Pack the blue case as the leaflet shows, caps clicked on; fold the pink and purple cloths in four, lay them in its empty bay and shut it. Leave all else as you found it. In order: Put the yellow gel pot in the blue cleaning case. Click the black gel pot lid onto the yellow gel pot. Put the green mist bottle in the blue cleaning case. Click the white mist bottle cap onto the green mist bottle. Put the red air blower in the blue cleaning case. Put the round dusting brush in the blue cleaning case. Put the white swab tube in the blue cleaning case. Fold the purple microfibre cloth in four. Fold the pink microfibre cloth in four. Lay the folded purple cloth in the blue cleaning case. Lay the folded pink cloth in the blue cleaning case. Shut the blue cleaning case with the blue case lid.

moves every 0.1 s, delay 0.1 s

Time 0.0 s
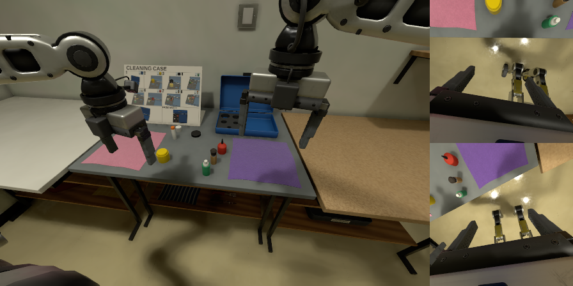C538 R532546317500600500593500464110e589503273 L452562322500600500593500464110e389508287 E520538

hold
Le501495498
Le503485495
Le505479493
Le507476492
Le509474491
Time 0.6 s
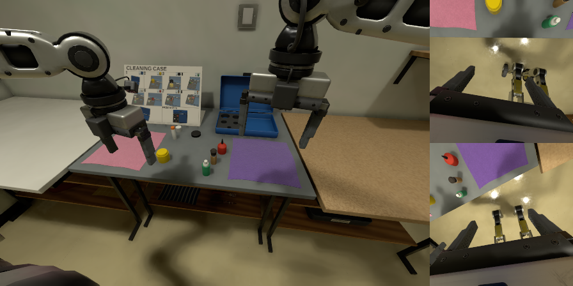C538 R532546317500600500593500464110e589502273 L452562322500600500593500464110e390502285 E520538

Le511473491
L494499498e505483488
L483498495e491502483
L472498493e481517477
L465498491e479519469
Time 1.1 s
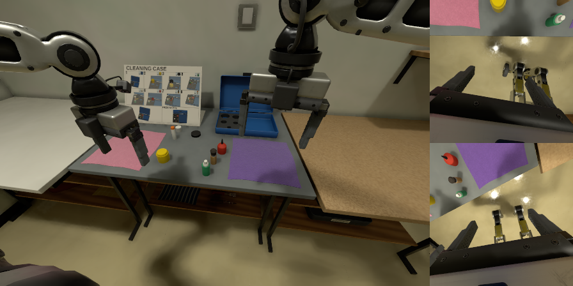C538 R532546317500600500593500464110e589503273 L447562321500600500593500464110e391494278 E520538

L460497488e485510461
L455497487e492498454
L451496486
L450496486
L456498488500500501490
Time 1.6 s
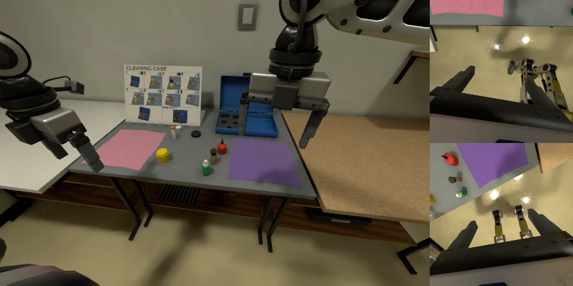C538 R532546317500600500593500464110e589503273 L423560315501600500593499464110e384497256 E520538

L481506498502500500500
L508513509503500500492
L529518516503500500500
L541519519504500499490
L545518520504500499500
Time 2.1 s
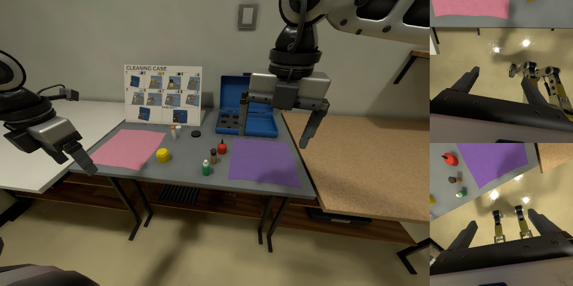C538 R532546317500600500593500464110e589503273 L423566317502600505593500464082e384498253 E520538

L543517519504500498491
L536515516503500498500
L529512513503500499500
L526510512503500499491
L522509510
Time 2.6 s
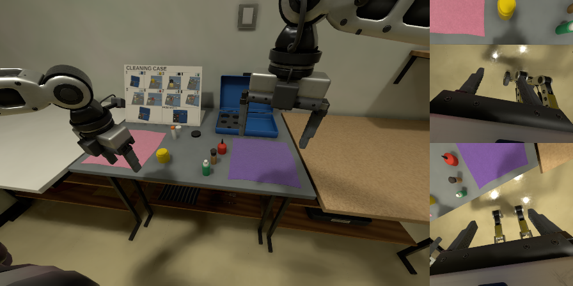C538 R532546317500600500593500464110e589503273 L444574326504599511593500464064e382514277 E520538

L517508508502500499500
L515507507502499499500
L515505506
L515506506501500500500
L515506507502500500496e511512513
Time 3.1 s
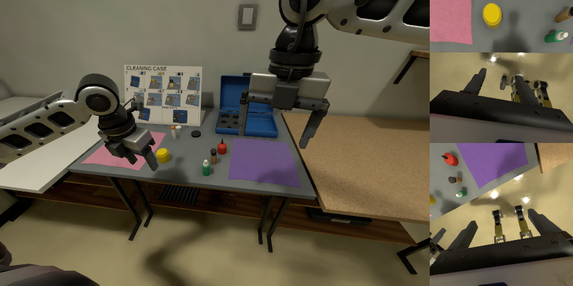C538 R532546317500600500593500464110e589503273 L453578330505599514594500465064e389547291 E520538

L516506507e510507513
L518507507501501499500e512507513
L514506506501501499500e509505509
hold
L501500500
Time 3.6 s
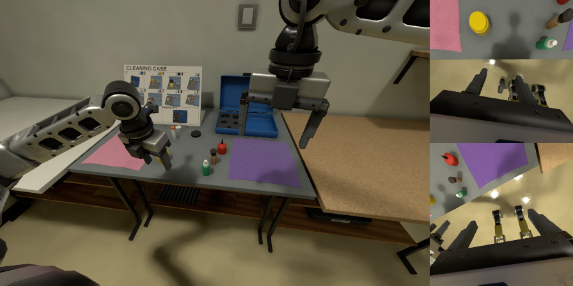C538 R532546317500600500593500464110e589503273 L461582334506599516593500464060e395552298 E520538

hold
hold
B500500503
B501500510
B502500519
L499500500 B504500529
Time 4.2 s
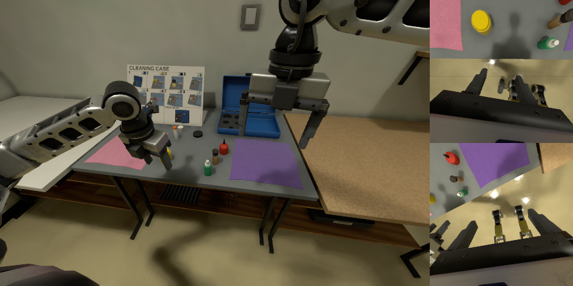C538 R532546317500600500593500464110e589503273 L461582333506599516593500464060e396552299 E520538

R499500500 B505500539
B506500547
L499500500 B506500555
B507501561
L499500500500499500500 B508501567
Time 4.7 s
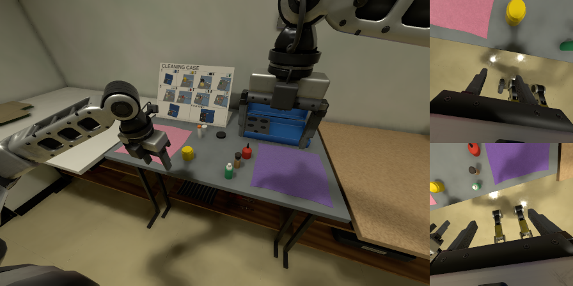C538 R532546317500600500593500464110e590503271 L461581333506599516593500464060e397552300 E520538

R499500501 B508501572
B508500575
B509500577
B509501578
B509501578
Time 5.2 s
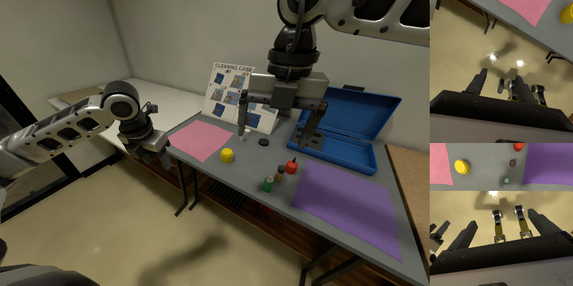C538 R531546317500600500593500464110e590503270 L461581333506598516594500465060e397552300 E520538

B509501577
B509500574
B508500570
B507501565
B507501559
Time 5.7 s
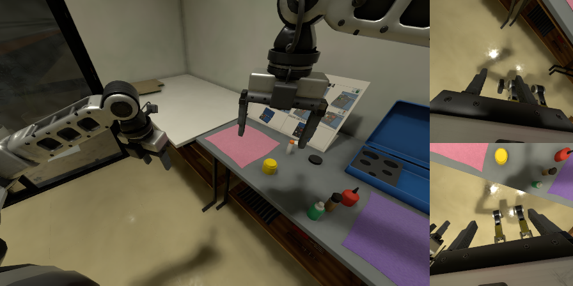C538 R531546317500600500593500464110e589503271 L461581333506599516594500465060e397552300 E520538

B506500551
L501500500 B505500544
R501500499 B504500535
B503500526
R501500500 L501500500 B502500516
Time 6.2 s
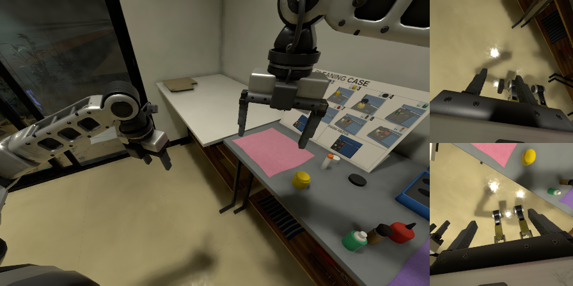C538 R532546317501600500593500464110e589503272 L461582333506599516594500465060e396552298 E520538

L501500500500501500500 B501500507
R501500500 B507500501
B519500500
B533500500
B545500500
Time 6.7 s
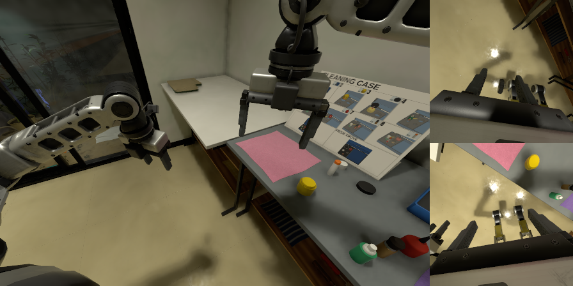C538 R532546317500600501593500464110e588503272 L461581334507598516593500464060e395552296 E520538

B553500501
B558500501
B558500500
B555500500
B549500500
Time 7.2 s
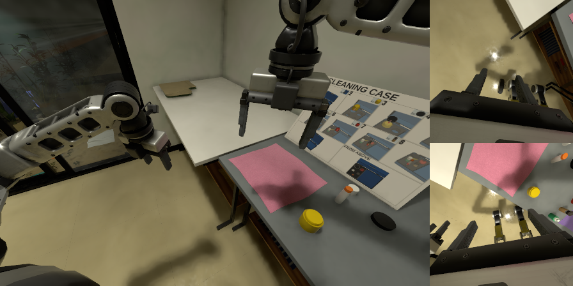C538 R532546317500600500593500464110e587503270 L461582333506599516593500464060e394552295 E520538

B539500500
B526500500
L500499499 B512500501
B502500498
B499500490
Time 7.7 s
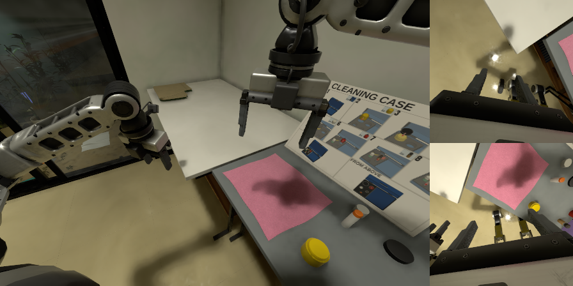C538 R532546317500600500593500464110e589503273 L461582333506599516593500464060e395552298 E520538

B501500481
B503500472
R501500500 B505500464
L501500500 B505500457
B506500450
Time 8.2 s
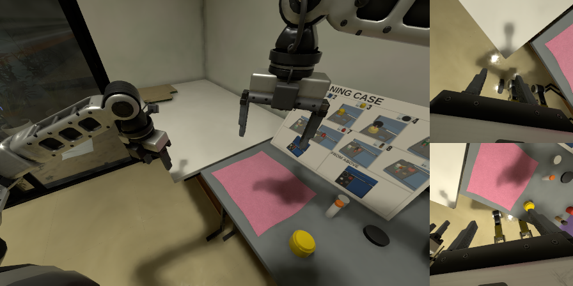C538 R532546317500600500593500464110e588503275 L461582334506599516593500464060e394552296 E520538

B506500443
B506500437
R501500500 B507499432
B508499427
L501500500 B508499424
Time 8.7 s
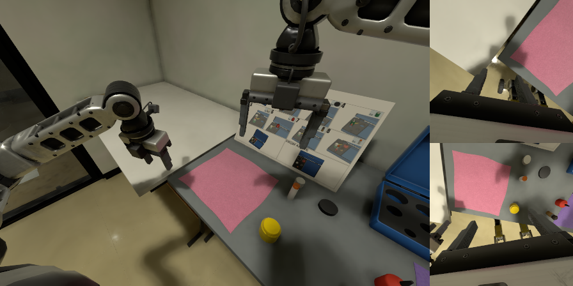C538 R532546317500600500593500464110e587503275 L461582334506599516593500464060e393552295 E520538

B507500422
B507500421
B508499420
B508499421
B508499423
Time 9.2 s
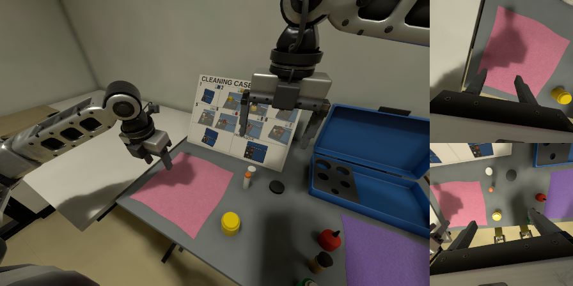C538 R532546317500600500593500464110e587503276 L461582334506599516593500464060e393553294 E520538

B507500425
B507500429
B507500433
B506499439
B505499445
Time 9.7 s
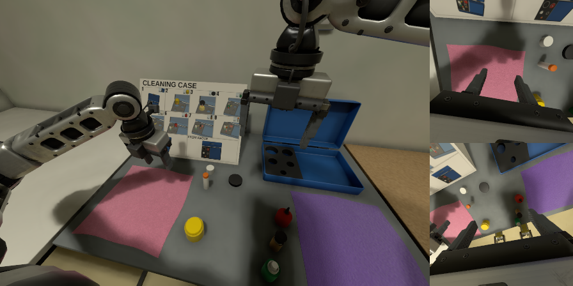C538 R532546317500600500593500464110e588503275 L461582334506599516593500464060e394553295 E520538

B505500451
R499500500 B504500458
L499500500 B503500467
B503500475
B502500483
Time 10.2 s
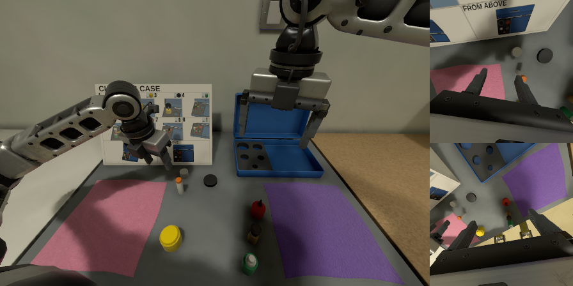C538 R532546317500600500593500464110e588503274 L461581334506599516593500464060e395552297 E520538

R499500501 L499500500 B501500492
R499500500
hold
hold
hold
hold
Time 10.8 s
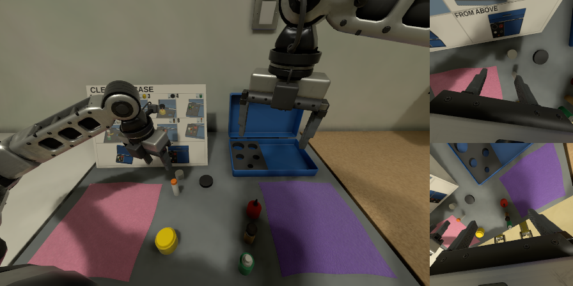C538 R532546317500600500593500464110e589503273 L461581333506599516593500464060e395552298 E520538

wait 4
R491506496502495501496 L488498496499498500500
R481513492505490501489 L476496492498495500500
R476516489507488501500 L469495489497494500500
R475517489507487501500 L468495488497494501500
R474518488507487501493 L467494488497495501500e481423463
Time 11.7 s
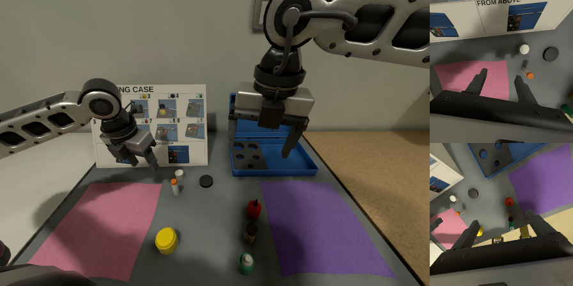C538 R524552313498600508598503479099e588504274 L450580330505599513596499471060e387542290 E520538

R469522486508484502500 L462493486496494501500e490417456
R464525484509481502493 L454492484496491501500e498430450
R460526482510480502500 L449491483496489500500
R459527482511480502493 L448491482495489500500
R459527482511479502500 L448493482495488501500
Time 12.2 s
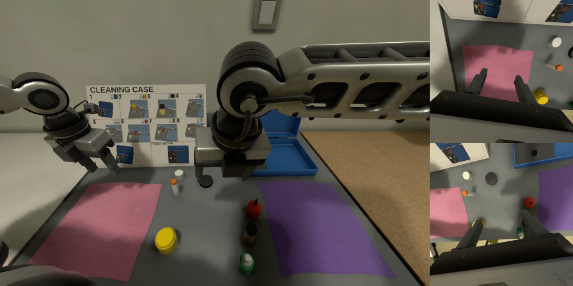C538 R504565305490597523599507514078e582508279 L426576322502600506599499486060e382504265 E520538

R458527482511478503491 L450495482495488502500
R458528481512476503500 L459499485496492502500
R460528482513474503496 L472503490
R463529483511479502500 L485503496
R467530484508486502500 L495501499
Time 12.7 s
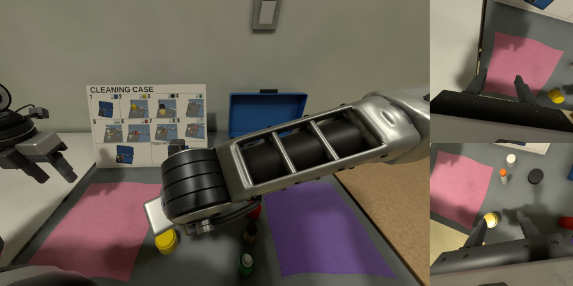C538 R481581295473589536582502557065e568515285 L405575314500600500600500501060e385496249 E520538

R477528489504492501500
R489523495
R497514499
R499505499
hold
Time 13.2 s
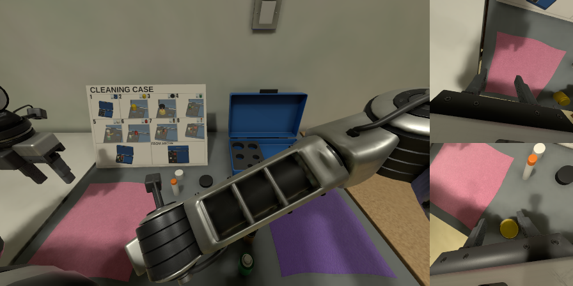C538 R472592291468587538576500565065e557522287 L404575314500600500600500500060e385495249 E520538

hold
R504505499500500500492
R507510498500500500483
R505508498
R501504499
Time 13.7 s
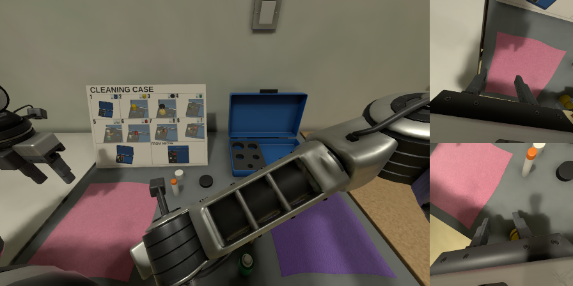C538 R474595290468587538576500565048e557523287 L404575314500600500600500500060e385495249 E520538

hold
hold
R500500500500500500481
hold
R500498500
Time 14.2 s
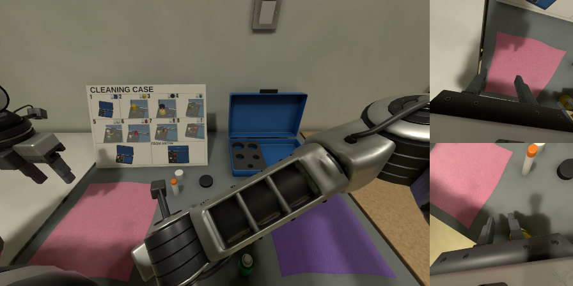C538 R474596290468587538576500565029e557524287 L404575314500600500600500500060e385495249 E520538

R501488501
R502476504
R508469514500501500500
R515467527500502500500
R522475537500507501500
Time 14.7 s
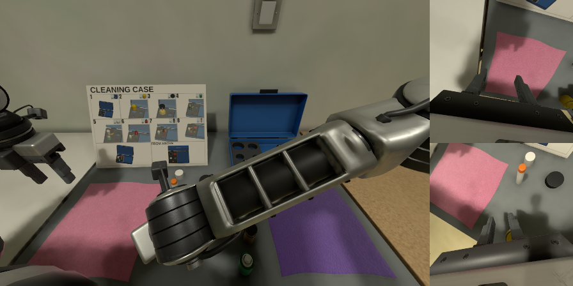C538 R477585294468587538577500564029e561518287 L404575314500600500600500500060e385495249 E520538

R525484543500512501500
R527492546500513500500
R528496547500512499500
R528499547500512500500
R528500547501511500500
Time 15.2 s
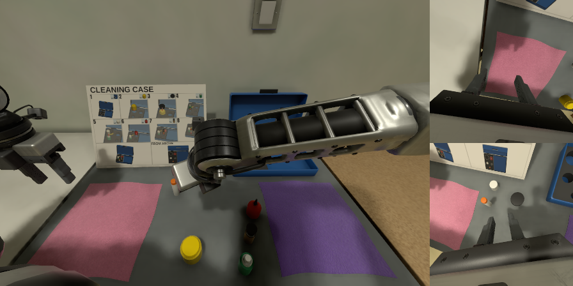C538 R491578319477587544589500546029e573515284 L404575314500600500600500500060e385495249 E520538

R528501546501510500500
R527500546500510500500
R527500547500511500500
R528500547500511500500
R528501546500510500500
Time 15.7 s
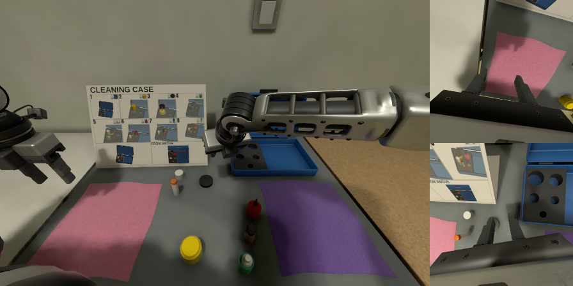C538 R507578345486587548596501527029e577518283 L404575314500600500600500500060e385495249 E520538

R527500546501511499500
R527501546501512499500
R527502545501513500500
R526504543500511500500
R522507538500507500500
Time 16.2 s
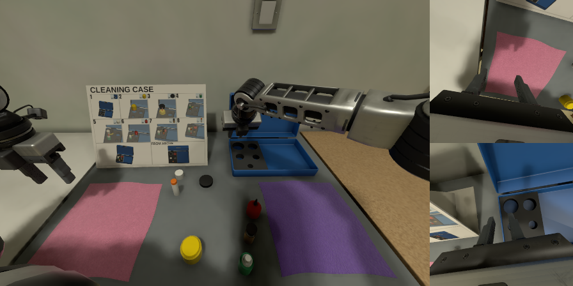C538 R523579370497587550600500505029e570523286 L404575314500600500600500500060e385495249 E520538

R514512525501504500500
R506515512
R501511504
hold
hold
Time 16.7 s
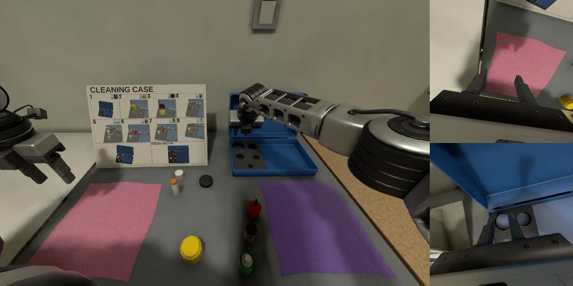C538 R529585380500587550600500500029e561530287 L404575314500600500600500500060e385495249 E520538

hold
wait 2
R495499490500498500503
R490500477500496500506
R486500465500494500500
R481500456500493500504
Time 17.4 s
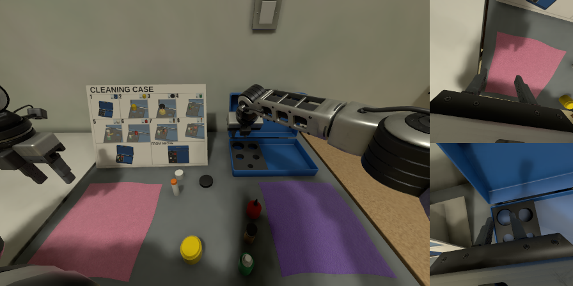C538 R526584375498586550600500503035e566528287 L404575314500600500600500500060e385495249 E520538

R479500451499493500500
R479501450499492500505
R480501451499492500500
R480501451499492500504
R479501451500492500500
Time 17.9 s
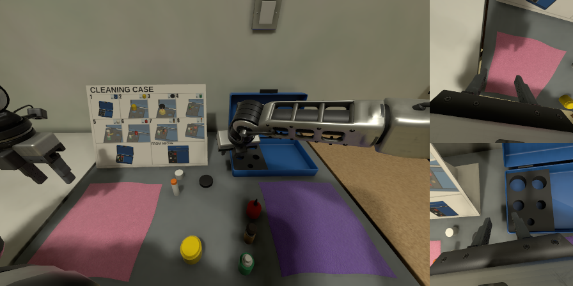C538 R515585349491586550598500517044e579521283 L404575314500600500600500500060e385495249 E520538

R479501451500492500504
R479501451499492500500
R479500452499492500504
R479500451499492500500
R479501451500492500506
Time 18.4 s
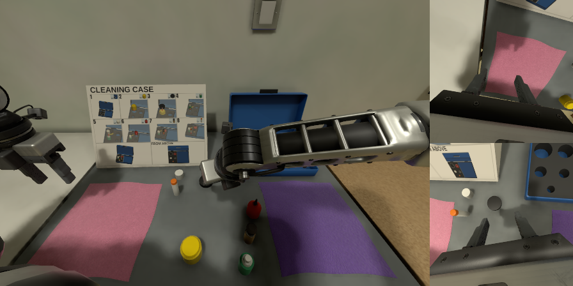C538 R503585322484586548595500532056e581518282 L404575314500600500600500500060e385495249 E520538

R479502451500491500500
R480503452499490500503
R480506453499492500500
R482510456500494500500
R488515470500496500500
